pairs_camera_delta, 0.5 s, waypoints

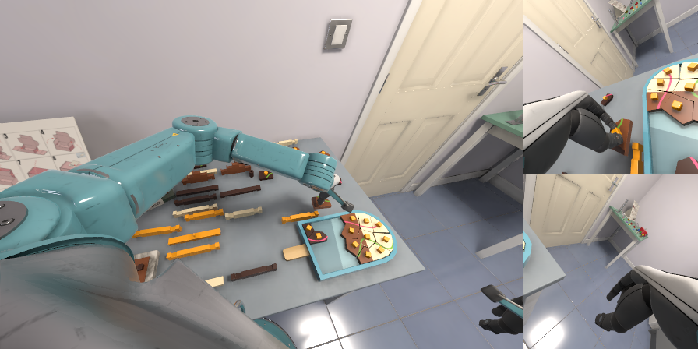R 472 292 354, 0 70 72, 91 -30 29, 18, tips 16 24 125, 15 70 125, 7 44 74. L 197 79 565, 0 69 72, -63 56 -54, 2, tips 15 -34 125, 16 -59 126, 6 -44 68. Base. Head 32 46. Camera 551, 0 -69 -72

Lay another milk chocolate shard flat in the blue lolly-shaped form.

R: position x=+0 y=+0 z=-1 grip=-1 thumb thumb_x=+0 thumb_y=+0 thumb_z=+0 index index_x=+0 index_y=+0 index_z=+0 middle middle_x=+0 middle_y=+0 middle_z=+0 | L: position x=+35 y=+100 z=-86 rotation rx=+0.2 ry=-3.5 rz=-3.1 grip=-2 thumb thumb_x=+0 thumb_y=-5 thumb_z=-1 index index_x=+1 index_y=+6 index_z=-2 middle middle_x=+0 middle_y=+0 middle_z=+0 | base forward=+0 left=+0 turn_left=+0.0
